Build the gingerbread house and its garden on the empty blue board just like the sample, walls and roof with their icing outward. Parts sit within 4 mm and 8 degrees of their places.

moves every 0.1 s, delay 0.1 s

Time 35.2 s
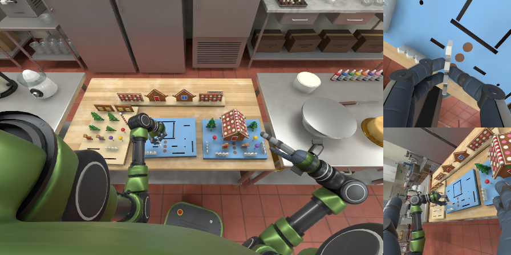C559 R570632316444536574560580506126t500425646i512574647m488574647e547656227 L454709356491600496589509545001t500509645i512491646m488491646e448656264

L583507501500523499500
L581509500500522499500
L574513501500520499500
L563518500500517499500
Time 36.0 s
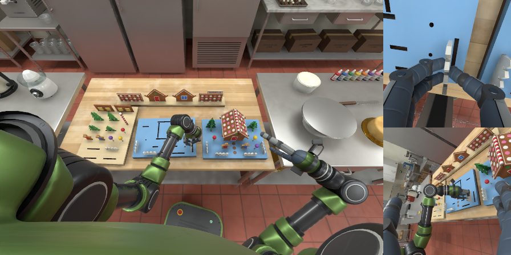C559 R570632316444536574560580506126t500425646i512574647m488574647e547656227 L499718356490600500599510504001t500509645i512491646m488491646e453655275

L501504499
L500501499500500499500
hold
hold
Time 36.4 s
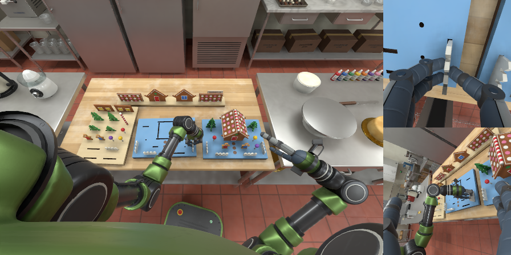C559 R570632316444536574560580507126t500425646i512574647m488574647e547656227 L500720356491600500600509502001t500509645i512491646m488491646e454655276

L499500500
L498500499
L498501499
hold
L499502499
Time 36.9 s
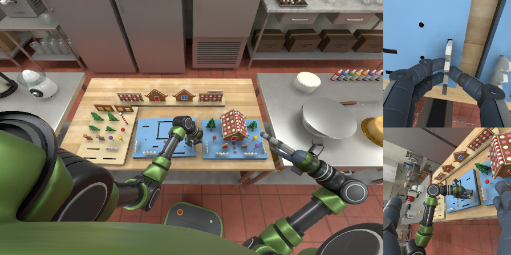C559 R570632316443536574560580506126t500425646i512574647m488574647e547656227 L500721356491600500600509502001t500509645i512491646m488491646e454655276

L499503499
L499504499
L500504499
hold
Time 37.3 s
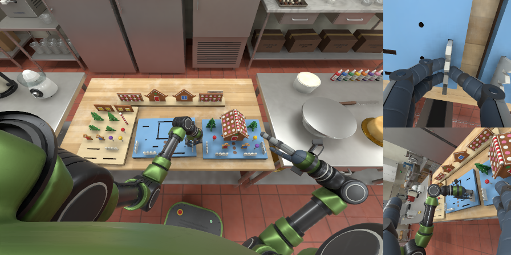C559 R570632316444536574560580507126t500425646i512574647m488574647e547656227 L500722356491600500600509502001t500509645i512491646m488491646e454655276

hold
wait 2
Lt500487494i500512495
hold
L498500500
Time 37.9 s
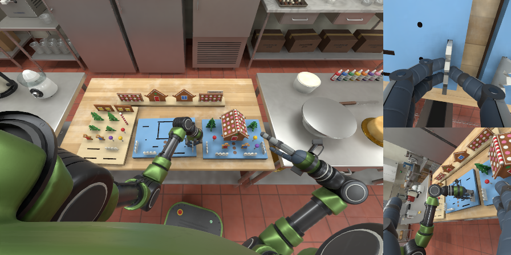C559 R570632316444536574560580507126t500425646i512574647m488574647e547656227 L500723356491600500600509502001t500509645i512491646m488491646e454655276

hold
hold
hold
hold
L499504499
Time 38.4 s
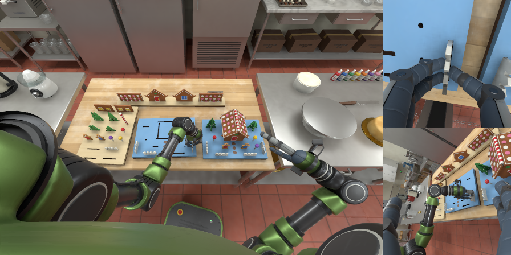C559 R570632316444536574560580506126t500425646i512574647m488574647e547656227 L500723356491600500600509502001t500509645i512491646m488491646e454655276

L499508499t500490496i500509496m500510496
L500508499t500497499i500503499m500503499
Lt500501500i500499500m500499500
Lt500502500i500498500m500498500
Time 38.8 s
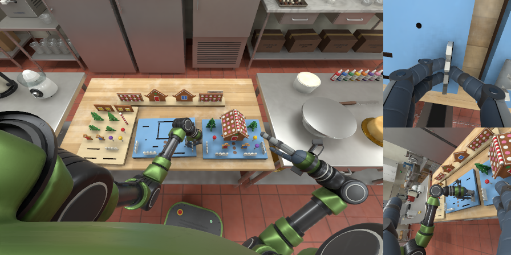C559 R570632316444536574560580506126t500425646i512574647m488574647e547656227 L500725356491600500600509503003t500510645i512490646m488490646e454655277

L499500499t500503500i500497500m500497500
Lt500504500i500496500m500496500
Lt500509500i500492500m500492500
hold
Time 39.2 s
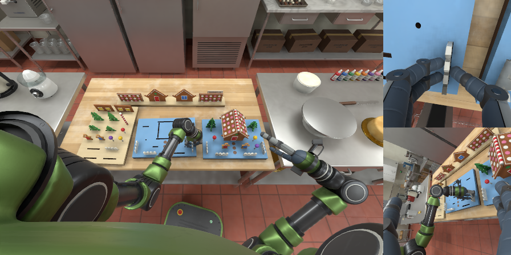C559 R570632316444536574560580507126t500425646i512574647m488574647e547656227 L500725356491600500600509502010t500514645i512486646m488486646e454655277

hold
hold
L500497499
L499488499501501500500m500499500
L497478499501502500500
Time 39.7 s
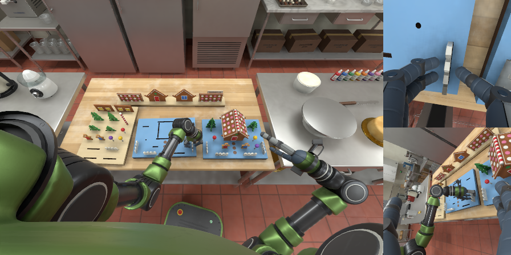C559 R570632316444536574560580507126t500425646i512574647m488574647e547656227 L500725356491600500600509502023t500520645i512481646m488481646e454655277

L490471499501505500500
L479469499501509501500
L464474499502514503500
L449480498503520505500
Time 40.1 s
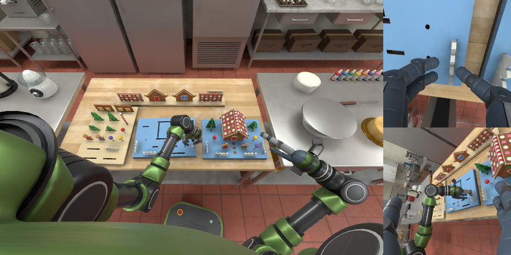C559 R570632316443536574560580507126t500425646i512574647m488574647e547656227 L497717356491600502600509498023t500521645i512481646m488480647e453655275

L436487497504525507500
L427493496505528508500
L422497495505530509500
L420500494506531510500
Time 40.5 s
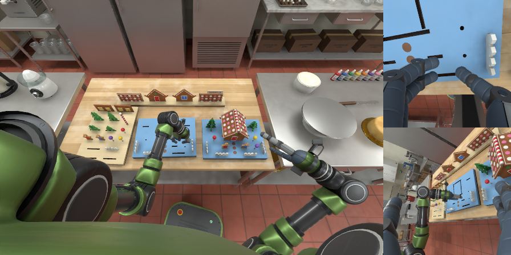C559 R570632316443536574560580507126t500425646i512574647m488574647e547656227 L478712356486599509595516473023t500521645i512481646m488480647e450656271

L419501494506531510500
L419502494506531511500
L419503494505530511500
L419503494505530511500
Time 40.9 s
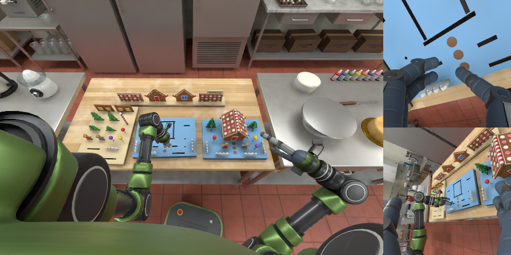C559 R570632316443536574560580507126t500425646i512574647m488574647e547656227 L452712355482596522578528444023t500521645i512480646m488480647e448656266

L418503494504530511500
L418502494503531511500
L420502494501531510500
L421501495498530508500
